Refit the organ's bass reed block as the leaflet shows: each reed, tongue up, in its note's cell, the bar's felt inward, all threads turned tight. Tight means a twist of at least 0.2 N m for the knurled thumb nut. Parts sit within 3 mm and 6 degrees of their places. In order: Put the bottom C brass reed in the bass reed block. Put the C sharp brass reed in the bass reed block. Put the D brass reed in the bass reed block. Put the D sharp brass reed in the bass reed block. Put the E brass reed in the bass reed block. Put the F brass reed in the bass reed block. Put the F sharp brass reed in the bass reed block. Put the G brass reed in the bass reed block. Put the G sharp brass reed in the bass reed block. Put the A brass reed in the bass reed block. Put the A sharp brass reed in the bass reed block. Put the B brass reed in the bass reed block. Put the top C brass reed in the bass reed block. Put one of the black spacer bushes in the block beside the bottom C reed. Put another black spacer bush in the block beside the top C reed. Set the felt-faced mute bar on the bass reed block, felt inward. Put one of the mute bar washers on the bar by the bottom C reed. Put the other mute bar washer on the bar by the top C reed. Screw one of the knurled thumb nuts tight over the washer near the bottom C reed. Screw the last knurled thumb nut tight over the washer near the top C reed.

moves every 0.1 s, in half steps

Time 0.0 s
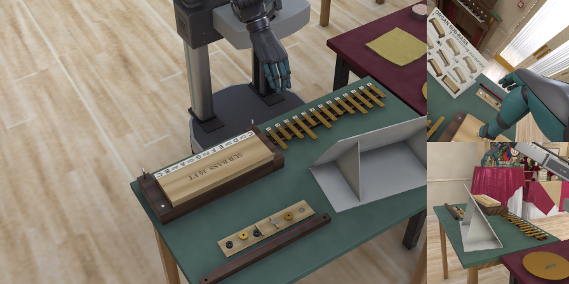C545 R526738551500600499548499412093t515490622i521603619m504605623r487605619l472601598e512700596

R502500499
hold
R499502498
R499502498e500500500
Re502500499
Re500498500
hold
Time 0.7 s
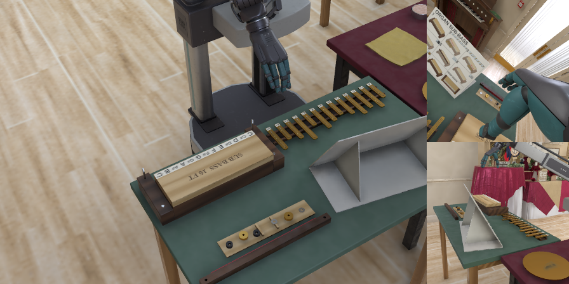C545 R526738551500600499548499412093t515490622i521603619m504605623r487605619l472601598e512700596

Re501498502
R502502499e501498502
Re501494502
Re501496502
Re499496503
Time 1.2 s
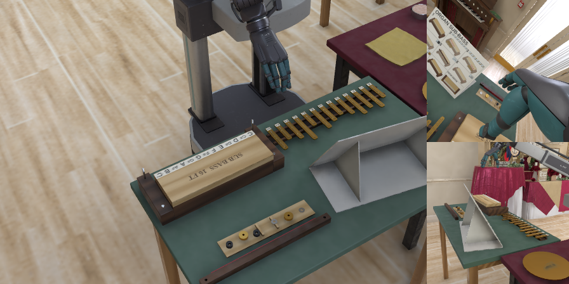C545 R526738551500600499548499412093t515490622i521603619m504605623r487605619l472601598e512699596

Re501496502
Re499494503
Re499494503
Re499494503
Re499494503
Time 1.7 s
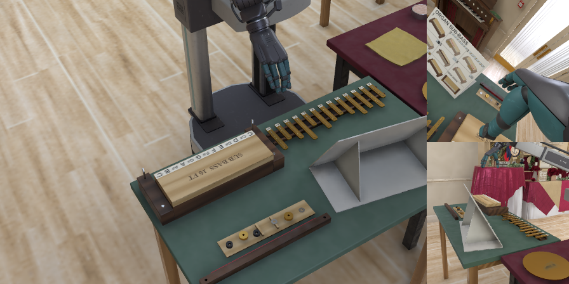C545 R526738551500600499548499412093t515490622i521603619m504605623r487605619l472601598e512697597

Re499494503
Re501494502
Re501494502
Re501494502
Re501492504
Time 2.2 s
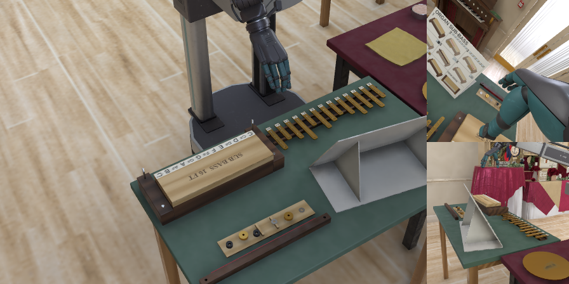C545 R526738551500600499548499412093t515490622i521603619m504605623r487605619l472601598e512696598

R500500500e501494502
Re501492502
Re501494502
R502500499e501496502
Re501496502
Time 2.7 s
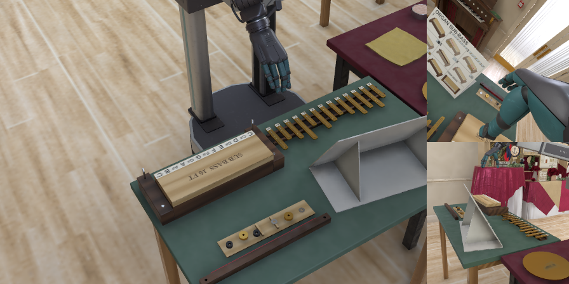C545 R526738551500600499548499412093t515490622i521603619m504605623r487605619l472601598e512694598

Re503496501
Re498496501
hold
hold
hold
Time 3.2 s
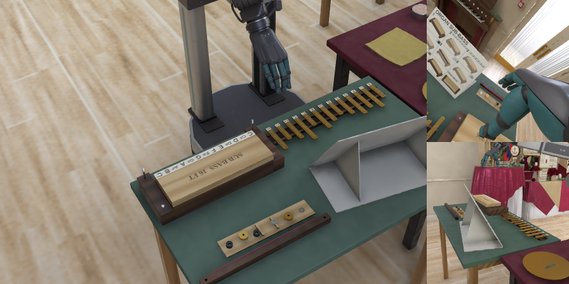C545 R526738551500600499548499412093t515490622i521603619m504605623r487605619l472601598e512694598

hold
hold
R505506502500506500500
R510514509500512500500
R516526515500518500500
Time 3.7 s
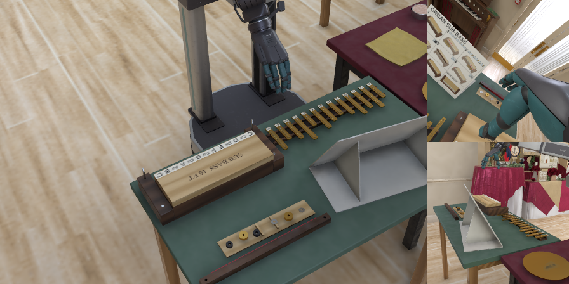C545 R528740553500600499542499409093t515490622i521603619m504605623r487605619l472601598e513695600

R522534519500524500500
R528542524501530502500
R530548527501534502500
R530548527500534500500
R530546527500534500500
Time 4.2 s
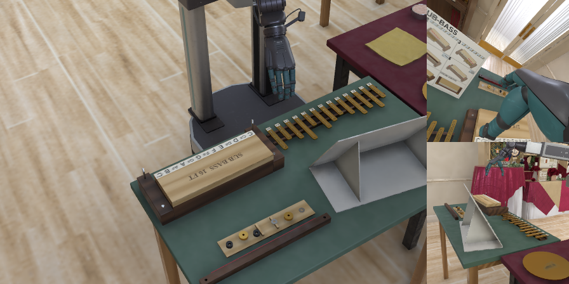C545 R535752560500600499514499401093t515490622i521603619m504605623r487605619l472602598e525705610

R526542522501530502500
R522534517501522502500
R515524511500516500500
R507514508500510500500
hold
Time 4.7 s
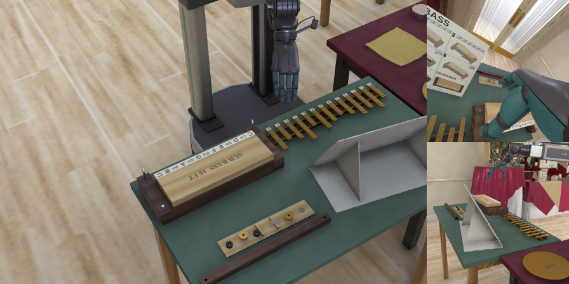C545 R539759564500600500497500400093t515490622i521603619m504605623r487605619l472602598e534712616

R502502499
R501500497500500500500
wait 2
Rr500499500
Ri501500500m501500500r500482503l500494503
Ri502500500r501452496l501474507
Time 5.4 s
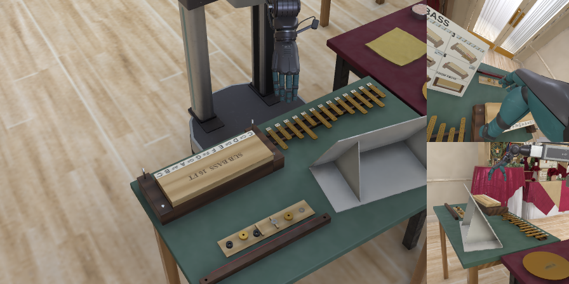C545 R539759564500600499497499400093t515490622i521603619m504605623r487601621l472600599e534712616

Ri502500500m502500500r502438475l507445495
Rr503448462l509441475
Rr503472463l508459467
Rr501490480l504484479
Rr501497492l503496489
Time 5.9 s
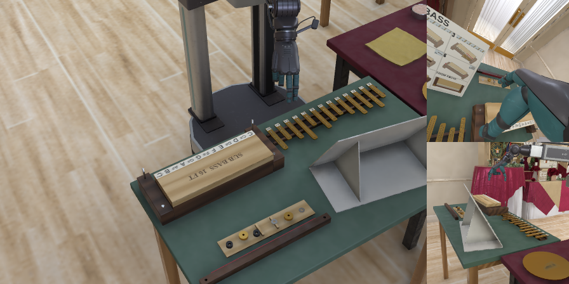C545 R539759564500600499497499400093t515490622i523603619m506605623r491532582l480533576e534712616

Rr500499496 B499499500
Rr500500498l502500496 B493495500
B483487500
Rr500500499l501500499 B473478500
B466474500
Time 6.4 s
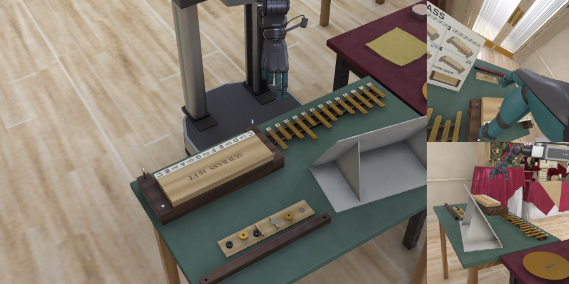C545 R529760568500600500497500400093t515490622i523603619m506605623r491531579l482532571e526712620

B466474500
B471477500
B481485500
hold
hold
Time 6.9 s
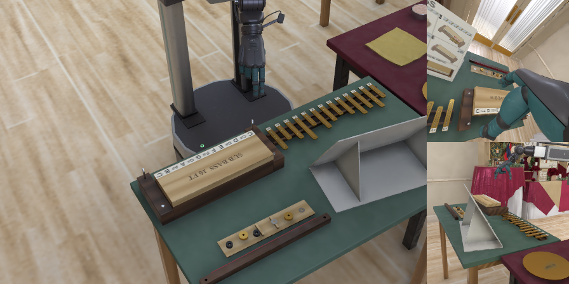C545 R516759573500600499497499400093t515490622i523603619m506605623r491531578l482532570e512712626

hold
hold
R505510507t500501500m500499500
R514526514500504500500t500504500i500497501m500496500
R521538522500514500500t500508500i500493502m500492500
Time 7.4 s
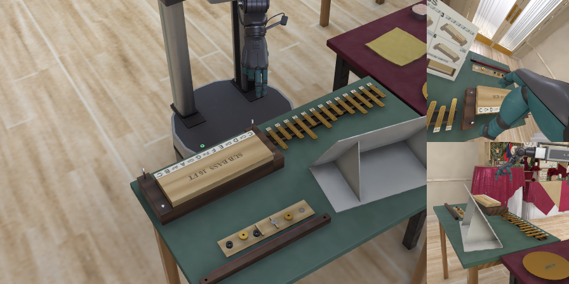C545 R518762575500600499496499400093t515491622i523603619m506604623r491531578l482532570e513714628

R526544524500524500500t500510500i500491503m500490500
R530550529500530500500t500511500i500492502m500489500
R532556533501534502500t500511500i500493502m500489500
R534558534501536502500t500511500i500493501m500489500
R534558532500536500500t500510500i500491501m500489500
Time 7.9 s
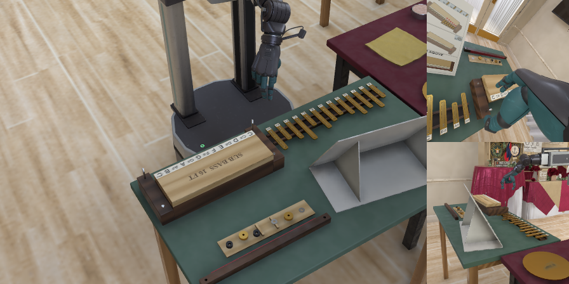C545 R527778584500600499464499407063t515509622i523589623m506586623r491531578l482532570e526725635

R534558532500536500500i500490501m500489500
R534558532502536499500t500505500i500489500m500489500
R534558532502536499500t500505500i500490500m500489500
R534558532501536502500t500505500i500493500m500489500
R532558533501536502500t500506500i500493500m500495500
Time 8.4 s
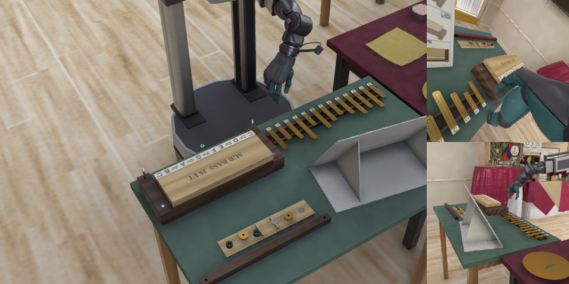C545 R536794594499600499435499424038t515518622i523575623m506568623r491531578l482532570e540738640

R532560533502538499500t500507500i500493500m500495500
R532558533502536499500t500508500i500492500
R532556533502534499500t500505500i500494500
R527550531502530499500t500505500
R523544526502526499500t500501499i500498499
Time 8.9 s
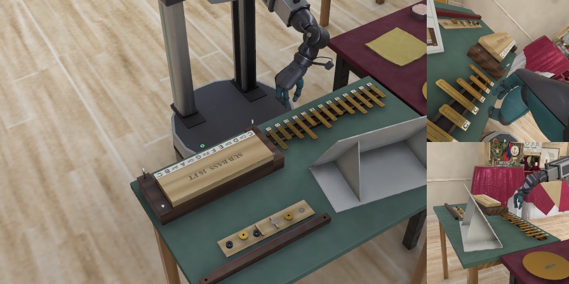C545 R544809603500600500414500448023t515527622i523565623m506565623r491531578l482532570e553751641

R516534520502516499500t500507498i500496499m500497499r500500498l501500499
R511524513t499503500i501500500m501500500r500500499l501500500
R507512506m500501500
R503506501i500502500
R500502500
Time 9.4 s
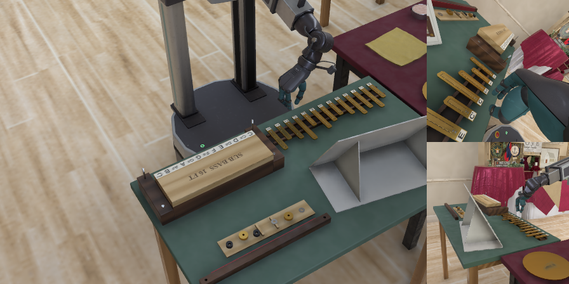C545 R547813606500600500412500452020t515530622i524565623m506565623r491531578l482532570e557756643

hold
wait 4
R499500496
hold
hold
hold
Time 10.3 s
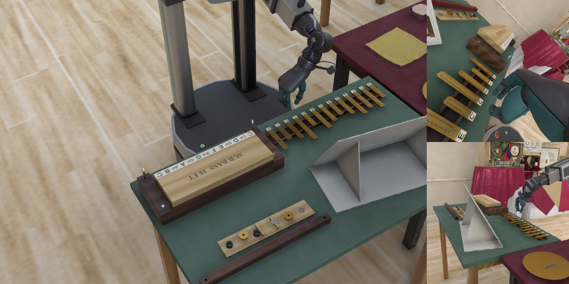C545 R547813606500600500412500452020t515530622i524565623m506565623r491531578l482532570e557756642

R505506490
R511514479
R516522464
R521526454
R524526450
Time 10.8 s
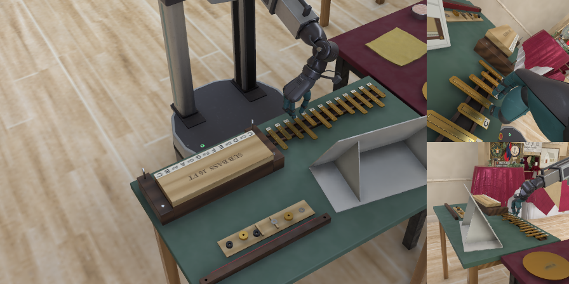C545 R551818597500600500412500452020t515530622i524565623m506565623r491531578l482532570e560760635

R522526455
R515528471
R507526485498500501500
R502520495
R499516498
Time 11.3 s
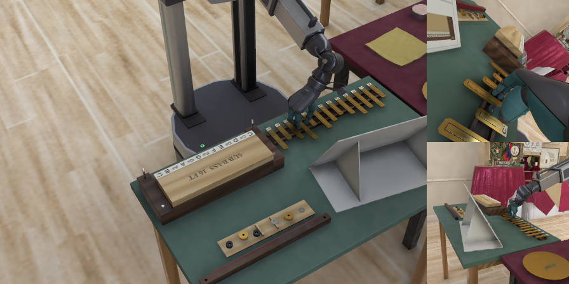C545 R553825592500600500412500452020t515530622i524565623m506565623r491531578l482532570e564766629

hold
hold
hold
Rt500504500i500499500m500497500
Rt500506500i500497500m500495500
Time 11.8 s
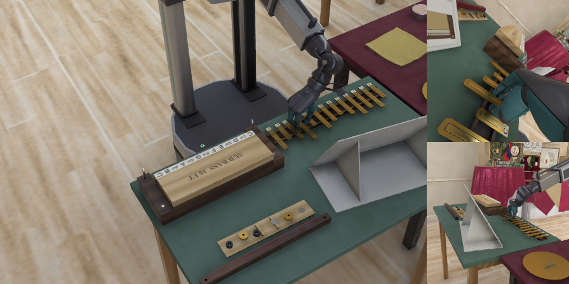C545 R553825592500600500412500452018t515531622i523564623m506564623r491531578l482532570e564767629

Rt500506500m500495500
Rt500500499i500497500m500500499
Ri500497499m500500499
Rt501507498i500499500m500496499
Rt502514496i500498499m500493498r500499497l501500498
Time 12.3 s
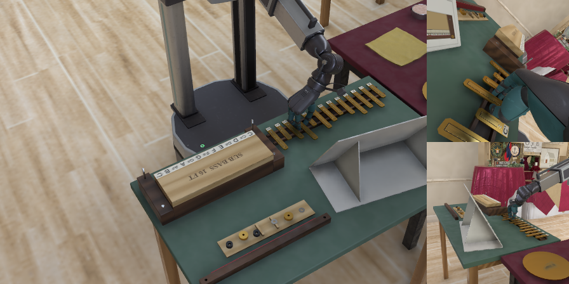C545 R553825592500600500412500452015t515533622i524562623m506563623r491531578l482532570e564767629

Rt502519494i499495499m500491497r500499496l502499496
R499492498i499493498m500490496r500499496
R499478498t501515494r500499496l502499496
R499464498m499490496r500499496l501499496
R497456499r500499496l501499496
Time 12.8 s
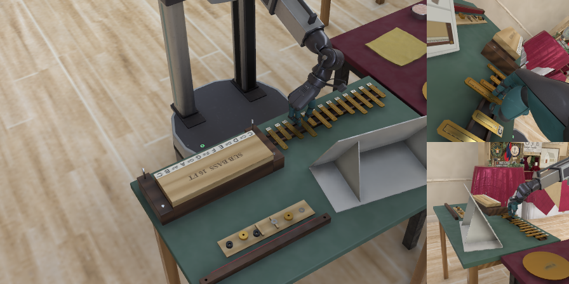C545 R553820592500600500412500452013t515534622i524563623m507562623r492530572l483530563e564763629

R489456500r500499496l501500496
R478458500r500499496l501500497
R460460500r500499496
R438456500r500499496l500500498
R419456501
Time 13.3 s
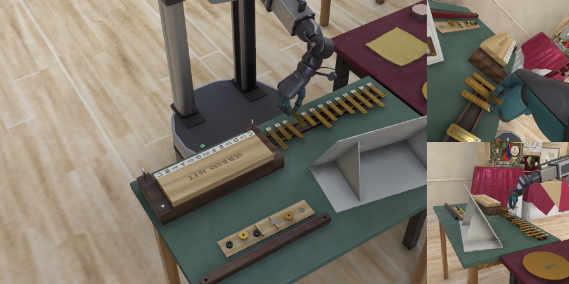C545 R542808592500600500412500452013t515534622i524563623m506562623r492528568l483530559e556753630

R408456501t501515495r500500496l500501499
R405460502
R403464503
R402470501
R401478503r500501497l501500500
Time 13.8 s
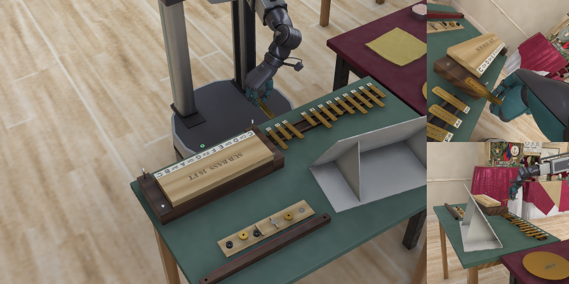C545 R516798593500600500412500452013t515534622i524562622m506562623r492528565l483531557e533743633

R406488506
R417498506501500502500
R432510507
R448522509500500500500
R461532510
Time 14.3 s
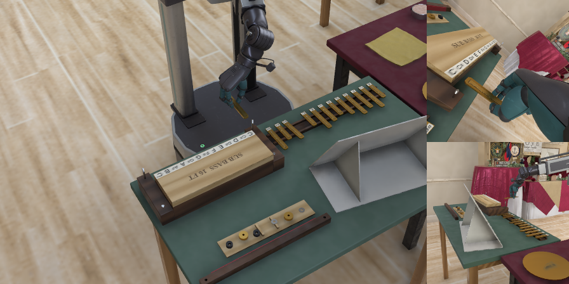C545 R497799595500600500412500452013t515534622i524562622m506562623r492529564l483531556e516744636

R472538511
R482540505
R493538494
R503530484
R509522479
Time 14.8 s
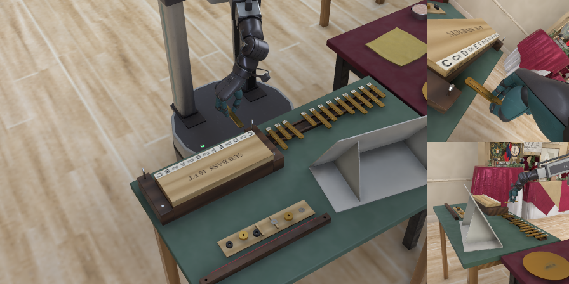C545 R493810595500600500412500452013t515534622i524562622m506562623r492529564l483531556e513752635

R511516479
R510512481
R507506489
R504502494
R501502497500498500500
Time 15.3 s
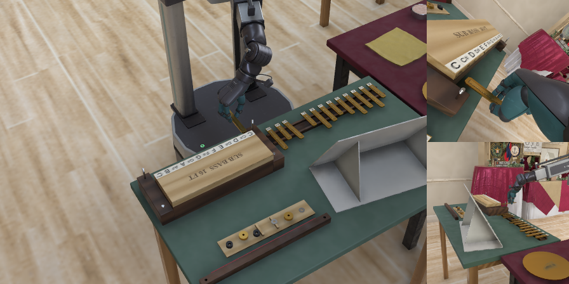C545 R495812591500600500412500452013t515534622i524562622m506562623r492529564l483531556e515754632

hold
hold
Rt500515495i499494499m499490496
hold
hold
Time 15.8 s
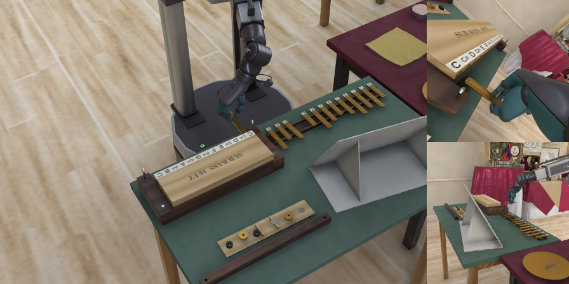C545 R495812592500600500413500451013t515534622i523563623m506562623r492529564l483531556e515755632

hold
R500500496
R503500492498500501500
R505500490
R505500490497500499500
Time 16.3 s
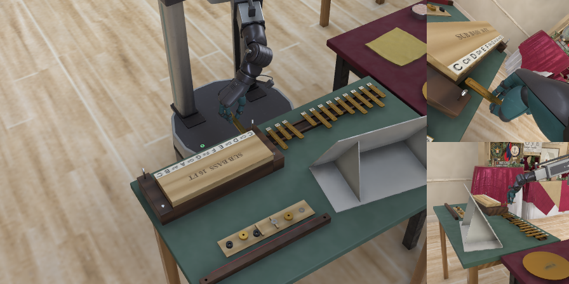C545 R496812590500600499413499451013t515534622i523562623m506562623r492529564l483531556e515755631

R505500490
R505500490498500501500
R507500489498500501500
R507500491
R507500489
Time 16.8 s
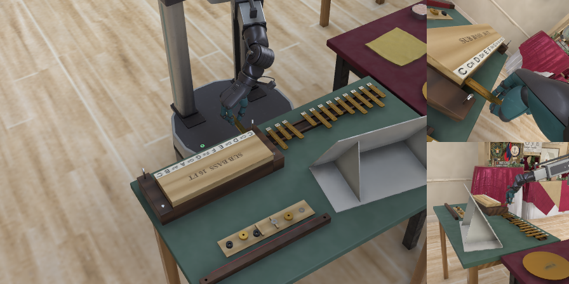C545 R497812588500600498413499451013t515534622i523562623m506562623r492529564l483531556e516755629

R505500490
R507500489
R500500500
hold
hold
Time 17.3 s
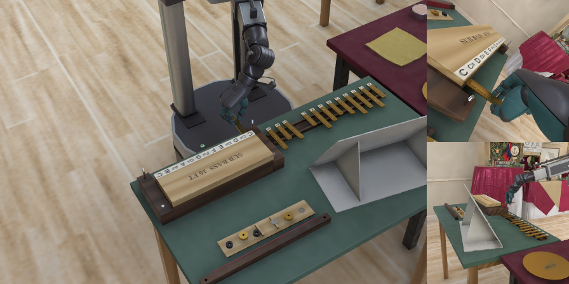C545 R497812587500600497413499451013t513534622i523563623m506562623r492529564l483531556e516755629

hold
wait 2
R498500505
R494500513
R492500514
R492500512t504515494i499493498
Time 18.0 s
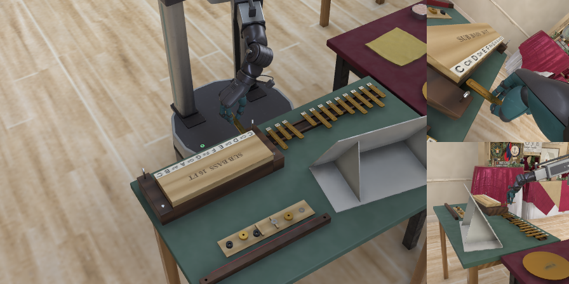C545 R496812590500600497413499451013t513534622i523563623m506561623r492529564l483531556e515755631

R496500506
hold
hold
hold
R503500497499498498500
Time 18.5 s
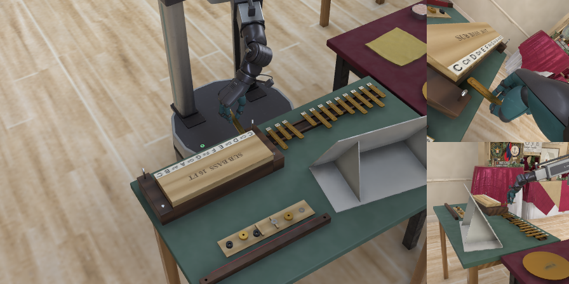C545 R496812590500600497413499451013t515533622i523563623m506561623r492529564l483531556e515755632

R504500494497498499500
R505500492495498498500
R507500489495498498500
R505500492495498498500
R507500491t501515495m500491496
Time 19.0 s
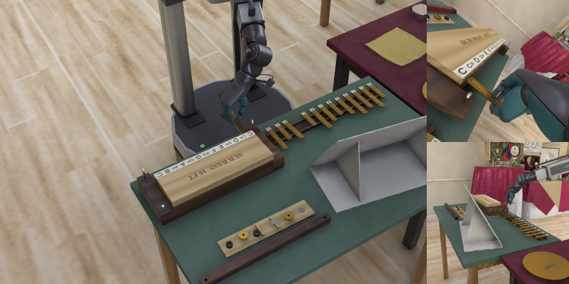C545 R497812588502600493414499449013t515533622i523563623m506561623r492529564l483531556e515755632

R507500489497500499500
R507498489
R505500490
R505500490
R505500490
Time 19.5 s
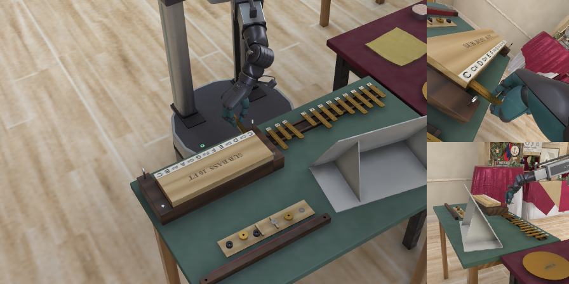C545 R499812586503600492414498450013t514533622i523562623m506561623r492529564l483531556e516755630

R507500489
R507500489
R504500488
R504500488
R507500489
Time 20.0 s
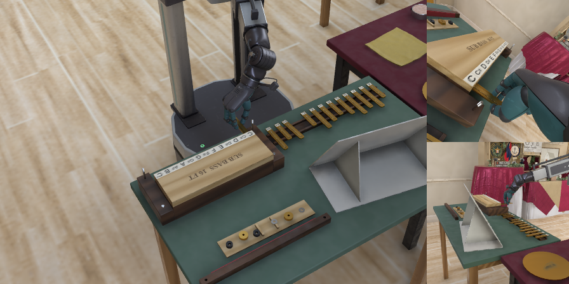C545 R500812583503600493414498449013t513533622i523562622m506561623r492529564l483531556e517755627

R507500489t504516495
R505502490
R505502490
R504500488
R504498488
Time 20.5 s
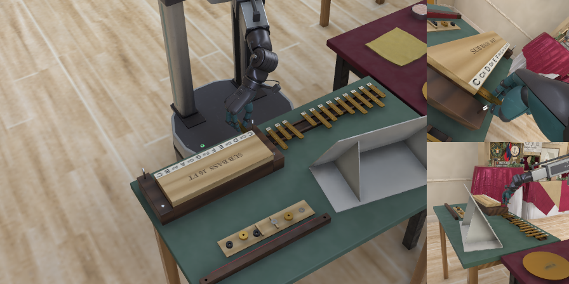C545 R502812580503600492414498449013t514533623i523562622m506561623r492529564l483531556e518756625

R505500490
hold
R501500497
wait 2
Rt502508497i500497499m500495498r500500499
Rt499500500i500499500m500501500r500501500l499500500
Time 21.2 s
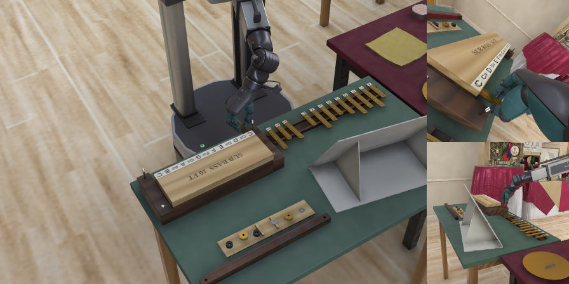C545 R502812579503600492414498449014t514533623i523562622m506561623r492529564l483531556e519756624

Rt500499500i500501500r499500500l499500500
Rm500501500r500500499l501500500
Rt501500500i500501500m500501500r500499500l501500500
Rt500499500i500502500m500501500
Rt500495499i500505500m500504500r500500501l500500501
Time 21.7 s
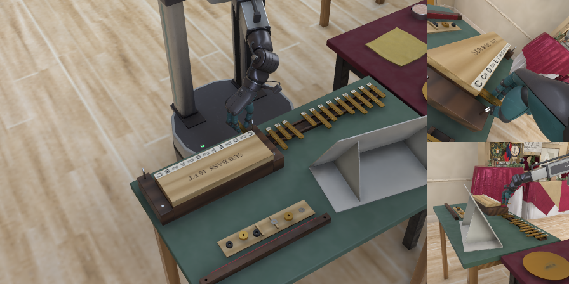C545 R502812579503600492414498449018t514530623i524564623m506563623r492529565l483531556e519756624

Rt501495499i500506500m500505500r499501505l500500506
Rt501497499r499501506l500499507
Rl500501507
R496500506i500499500r500500506
R490500519r500500505l500501503
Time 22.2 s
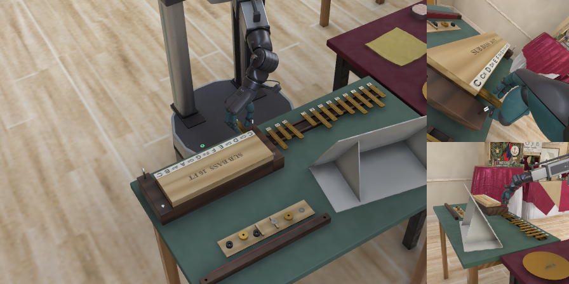C545 R502812580503600492414498449027t515527622i524569623m506568623r492530572l482531564e519756624

R479502536r500501504l500501502
R471502552r500502504l500501506
R464502552503504501500
R462502536505510502500
R467502515510516503500
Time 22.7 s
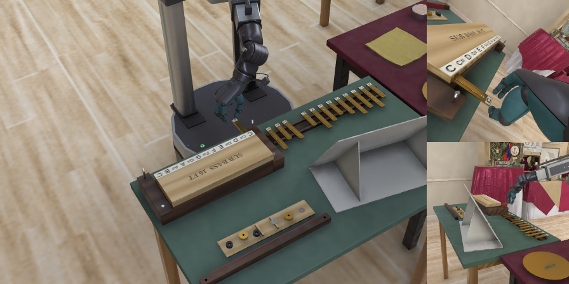C545 R493812592502600494411499454026t515527622i524568623m506568623r492531578l482532570e512755634

R474504499511518502500
R484504487507516502500
R497502480
R510500475503504501500
R516498468
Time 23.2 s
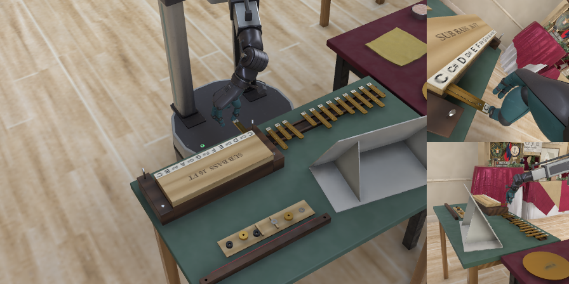C545 R491813587501600499407500463026t515527622i524568623m506568623r492532579l482532570e512755626

R520498462
R523498459t501501500
R524498457
R525498454
R524498457
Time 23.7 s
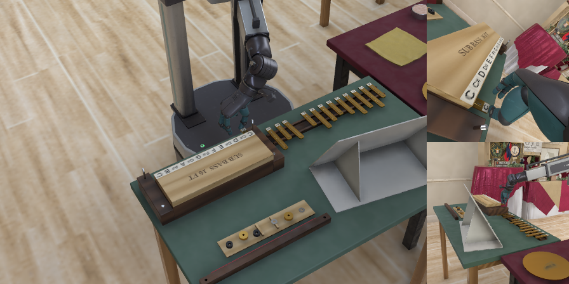C545 R497812576500600500407500463026t515527622i524568623m506568623r492532579l482532570e518755615

R520500467
R513500478
R509500484
R506500487
Rt500499500
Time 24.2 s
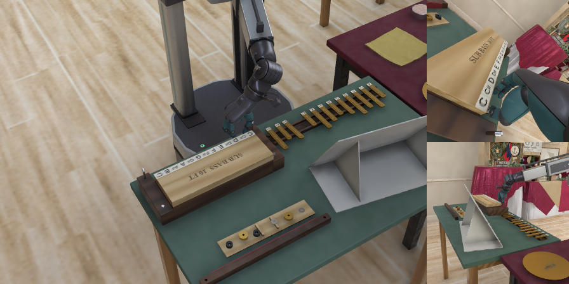C545 R500812571500600500407500463025t513528622i524568623m506568623r492532579l482532570e520756609

hold
Rt503499501
hold
R498496505t503503500i500499500m500497500
R491492516i500498500
R488480524t501502500
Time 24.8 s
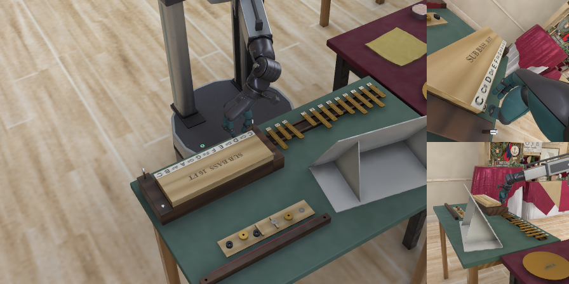C545 R499810574501600499407500462022t515529622i524567623m506565623r492532579l482532570e520755611

R487468527t500501500i500502501
R495462527t500506499i499500500m500497499r500499498l500500499
R509466529t500501500i500500501m501500500r500500499l500500501
R526474535t500501500i500497500m500499500
R544478543500498500500t500497501m500501501
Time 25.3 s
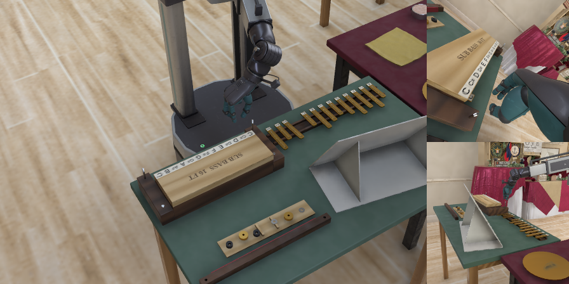C545 R501802583500600499407500462018t515532622i523566623m506564623r492531578l482532570e520747620

R562484549t500498500m500501500
R578494554503496501500
R588502552
R594508550502498499500
R595512547
